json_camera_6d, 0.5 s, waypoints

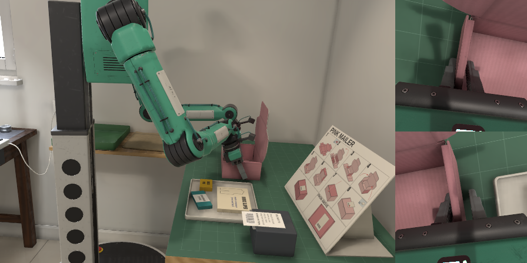R 189 175 1375, 40 89 24, -5 28 -96, 28. L 203 107 1593, 26 93 25, -4 27 -96, 18. Base. Camera 577, 5 -96 -29
{"right": {"position": [0.189, 0.175, 1.375], "rotation": [0.917, -0.368, -0.155, -0.050, 0.278, -0.959], "gripper": 0.028}, "left": {"position": [0.203, 0.107, 1.593], "rotation": [0.964, -0.241, -0.112, -0.044, 0.269, -0.962], "gripper": 0.018}, "base": [0.000, 0.000, 0.000]}

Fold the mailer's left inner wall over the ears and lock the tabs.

{"right": {"position": [0.190, 0.178, 1.375], "rotation": [0.913, -0.378, -0.154, -0.047, 0.275, -0.960], "gripper": 0.029}, "left": {"position": [0.203, 0.111, 1.598], "rotation": [0.963, -0.244, -0.115, -0.043, 0.284, -0.958], "gripper": 0.000}, "base": [0.000, 0.000, 0.000]}
